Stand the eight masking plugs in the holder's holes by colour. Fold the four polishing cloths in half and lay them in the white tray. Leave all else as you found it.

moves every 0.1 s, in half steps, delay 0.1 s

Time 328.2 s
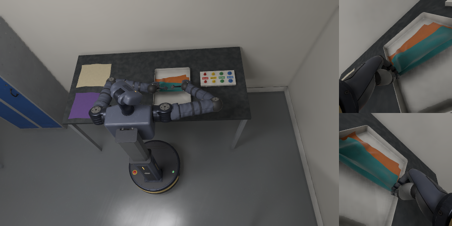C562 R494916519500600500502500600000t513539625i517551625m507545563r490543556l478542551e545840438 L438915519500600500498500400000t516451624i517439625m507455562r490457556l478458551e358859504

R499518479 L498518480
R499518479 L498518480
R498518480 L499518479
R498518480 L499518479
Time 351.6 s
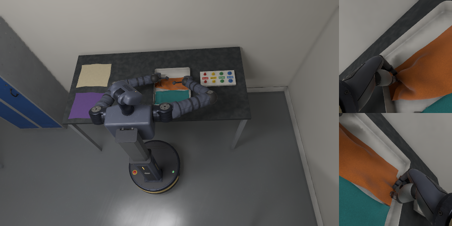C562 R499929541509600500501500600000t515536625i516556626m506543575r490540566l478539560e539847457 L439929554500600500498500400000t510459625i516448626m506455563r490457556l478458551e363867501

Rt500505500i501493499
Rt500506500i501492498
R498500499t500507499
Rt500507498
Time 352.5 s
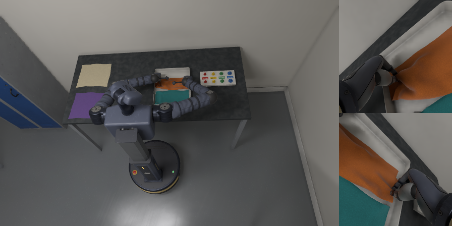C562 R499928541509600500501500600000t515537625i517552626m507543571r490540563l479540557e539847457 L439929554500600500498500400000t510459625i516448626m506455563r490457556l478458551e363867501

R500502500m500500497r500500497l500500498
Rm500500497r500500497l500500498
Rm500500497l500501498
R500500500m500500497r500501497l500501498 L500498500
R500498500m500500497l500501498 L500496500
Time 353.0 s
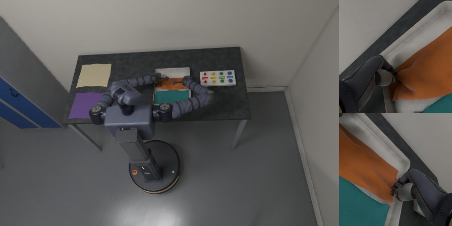C562 R499928541509600500501500600000t515537625i517552626m507543566r490541559l479541553e539847457 L439929554500600500498500400000t510459625i516448626m506455563r490457556l478458551e363867501

R500494500m500500497l500501498 L500492500
R500490500m500501498r499501498l500501498 L500490500
R498488499 L500488500
R498486499m500501499 L498486499
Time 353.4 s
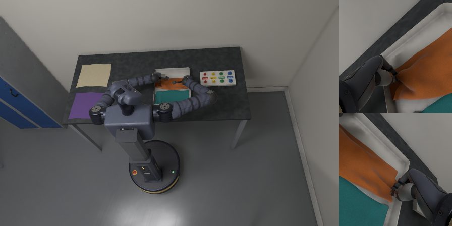C562 R499927541509600500501500600000t515538625i517552626m507544563r490542557l478542551e539846457 L439927554500600500498500400000t510459625i516448626m506455563r490457556l478458551e363866501

R500484500500500503500m500501499r500502499 L498484499
R500482503499500504500 L498482496
R501480506501500506500r500501500 L498480493e494486508
R499478507501500506500 L496478489
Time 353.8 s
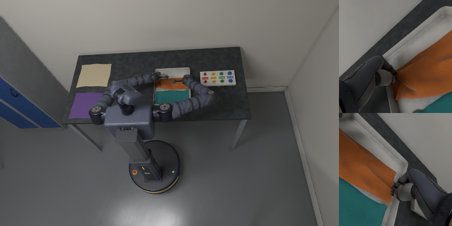C562 R499923541507600500501500600000t515538625i517552626m507545562r490543556l478542551e540845456 L439924553500600500498500400000t510459625i516448626m506455563r490457556l478458551e361864502

R496476507501500506500 L495476488
R495476509499500504500 L496476489
R496480507499500504500e500488503 L495482491
R499486504 L498488493
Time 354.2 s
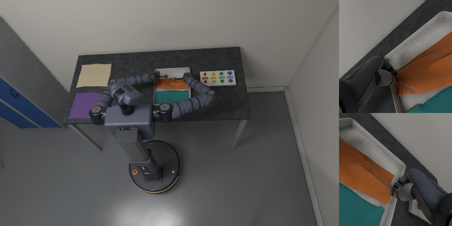C562 R498918543503600500501500600000t515538625i517552626m507545562r490543556l478542551e540843456 L438919551500600500498500400000t510459625i516448626m506455563r490457556l478458551e359862503

hold
hold
hold
L498500499
hold
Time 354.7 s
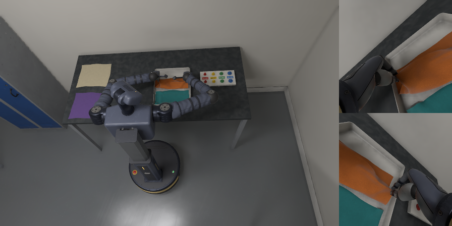C562 R498917544502600500502500600000t515538625i517552626m507545562r490543556l478542551e540843456 L438918550500600500498500400000t510459625i516448626m506455563r490457556l478458551e359862503

hold
hold
hold
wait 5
R499490502 L498490499
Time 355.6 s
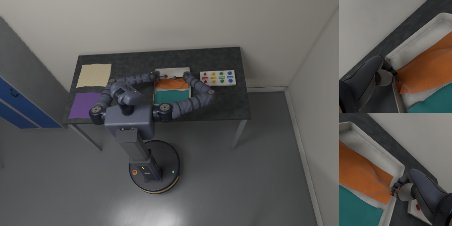C562 R498917544502600500502500600000t515538625i517552626m507545562r490543556l478542551e540843456 L438918550500600500498500400000t510459625i516448626m506455563r490457556l478458551e359862503

R499480504 L497478497
R499468504 L494466498
R500460503502500501500 L494458498
R500454503500500503500 L494452498
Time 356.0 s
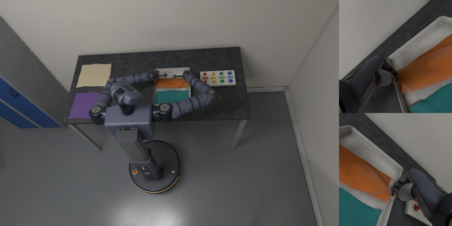C562 R498910545501600500502500600000t515538625i517552626m507545562r490543556l478542551e540841455 L437910549500600500498500400000t510459625i517448626m506455563r490457556l478458551e357859504

R500454503 L494452495
R499454504 L494450495e495472509
R499454502 L494450498e495468509
R500450500502500501500 L495450496
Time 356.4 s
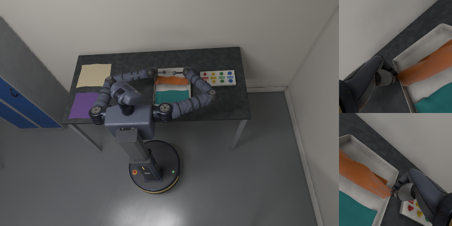C562 R498901545501600500502500600000t515538625i517552626m507545562r490543556l478542551e541839454 L436900549500600500498500400000t510459625i517448626m506455563r490457556l478458551e355853506

R501448498 L494448495502500501500
R500444497504500501500 L497442495
R498442496506500499500 L498440493504500501500
R499442494506500499500 L498438490506500499500
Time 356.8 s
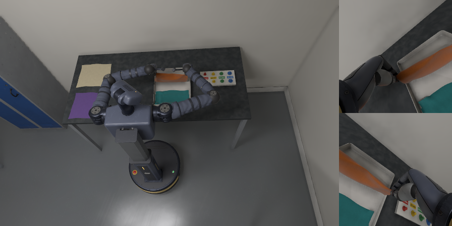C562 R498889545500600503502497600000t515538625i517552626m507545562r490543556l478542551e542836451 L435888548500600503498503400000t510459625i517448626m506455563r490457556l478458551e355848507

R499444494 L498440490e496466505
R501448493503500500500 L499442489504500501500
R499454489506500499500 L499446486504500501500
R498460483 L498452480506500499500
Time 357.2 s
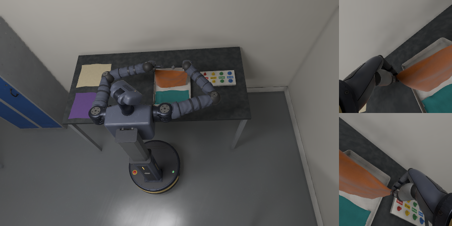C562 R498878543500600507502493600000t515538625i517552626m507545562r490543556l478542551e543834448 L435875545500600506498506400000t510459625i517448626m506455563r490457556l478458551e354841508

R500464474503500500500 L498458477
R500468466504500501500 L497464469503500500500
R500476459504500501500 L499468460504500501500e499468502
R500486459 L499478457e494454501
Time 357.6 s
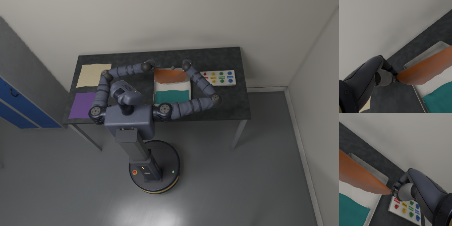C562 R498871536500600510502490600000t515538625i517552626m507545562r490543556l478542551e545834441 L434867539500600510498510400000t510459625i517448626m506455563r490457556l478458551e354836508

R499494460 L497490456503500500500e493458499
R499500463e505500465 L499498457e495464496
R499502463 L497500459e500464497
R499500463500500500500 L499498460e503462497
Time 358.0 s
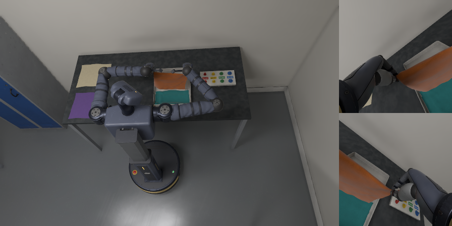C562 R498870528500599510502490599000t515538625i517552626m507545562r490543556l478542551e546834434 L434866529500599511498511401000t510459625i517448626m506455563r490457556l478458551e353827508

R500504459 L499502457e504462495
R500502459 L500500456e507464495
R499502460 L499502457e508478496
R497502469 L498502467e508482496
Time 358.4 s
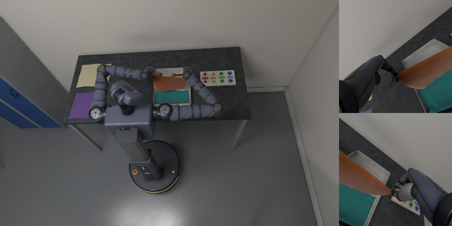C562 R498871519500599511502489599000t515538625i517552626m507545562r490543556l478542551e546834425 L434866520500599511498511401000t510459625i517448626m506455563r490457556l478458551e354821507

R497502479 L499502479e505484497
L500500490
R500500497
hold
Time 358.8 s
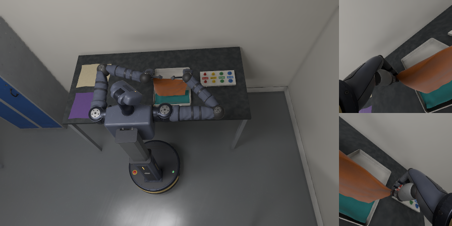C562 R498871516500599510502490599000t515538625i517552626m507545562r490543556l478542551e546834422 L434866517500599511498511401000t510459625i517448626m506455563r490457556l478458551e355818507

R500500500
L498500499
hold
hold
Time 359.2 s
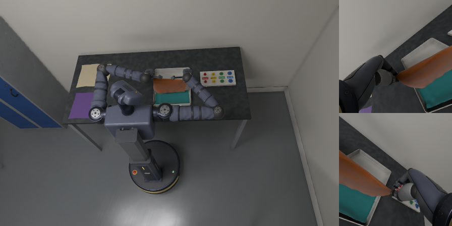C562 R498871516500599510502490599000t515538625i517552626m507545562r490543556l478542551e546834422 L434866517500599511498511401000t510459625i517448626m506455563r490457556l478458551e354819507

hold
hold
hold
hold
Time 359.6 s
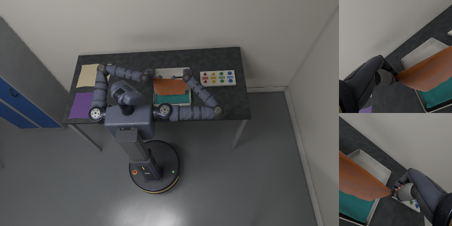C562 R498871516500599510502490599000t515538625i517552626m507545562r490543556l478542551e546834422 L434866517500599511498511401000t510459625i517448626m506455563r490457556l478458551e354819507

hold
hold
hold
hold
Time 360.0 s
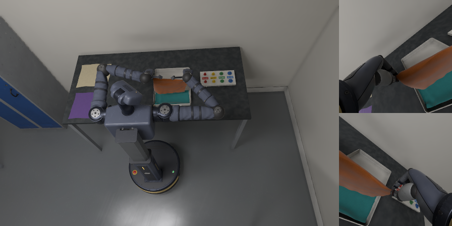C562 R498871516500599510502490599000t515538625i517552626m507545562r490543556l478542551e546834422 L434866517500599511498511401000t510459625i517448626m506455563r490457556l478458551e354819507

hold
hold
hold
hold
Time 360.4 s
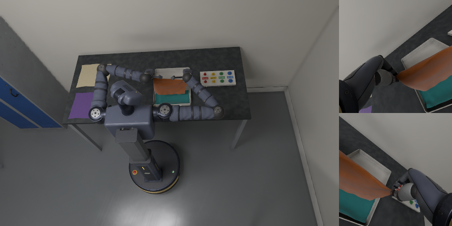C562 R498871516500599510502490599000t515538625i517552626m507545562r490543556l478542551e546834422 L434866517500599511498511401000t510459625i517448626m506455563r490457556l478458551e354819507

hold
hold
hold
hold
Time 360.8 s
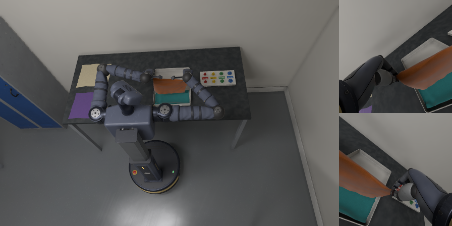C562 R498871516500599510502490599000t515538625i517552626m507545562r490543556l478542551e546834422 L434866517500599511498511401000t510459625i517448626m506455563r490457556l478458551e354819507

hold
hold
hold
hold
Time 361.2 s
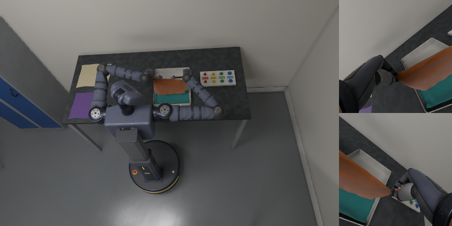C562 R498871516500599510502490599000t515538625i517552626m507545562r490543556l478542551e546834422 L434866517500599511498511401000t510459625i517448626m506455563r490457556l478458551e354819507

hold
hold
hold
hold
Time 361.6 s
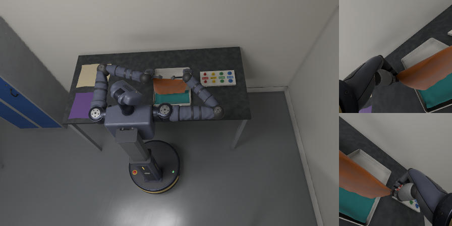C562 R498871516500599510502490599000t515538625i517552626m507545562r490543556l478542551e546834422 L434866517500599511498511401000t510459625i517448626m506455563r490457556l478458551e354819507

hold
hold
hold
hold
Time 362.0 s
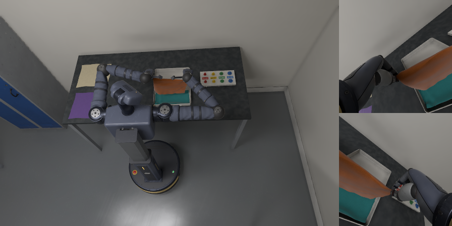C562 R498871516500599510502490599000t515538625i517552626m507545562r490543556l478542551e546834422 L434866517500599511498511401000t510459625i517448626m506455563r490457556l478458551e354819507

hold
hold
hold
hold
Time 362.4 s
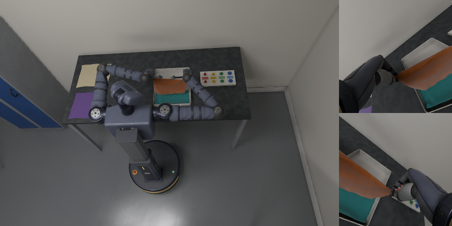C562 R498871516500599510502490599000t515538625i517552626m507545562r490543556l478542551e546834422 L434866517500599511498511401000t510459625i517448626m506455563r490457556l478458551e354819507

hold
L500500500500494500500e507490498
L500502500500486500500e514482496
L500502500498480499500e521478494
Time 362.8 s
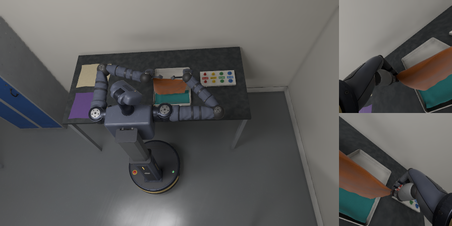C562 R498871516500599510502490599000t515538625i517552626m507545562r490543556l478542551e546834422 L434867517500599511505511401000t510459625i517448626m506455563r490457556l478458551e356817506

R500502500 L500504500498476499500
L500504500500474500500
L500504500499472502500e529498496
R500500500 L500504500499472502500e528484492
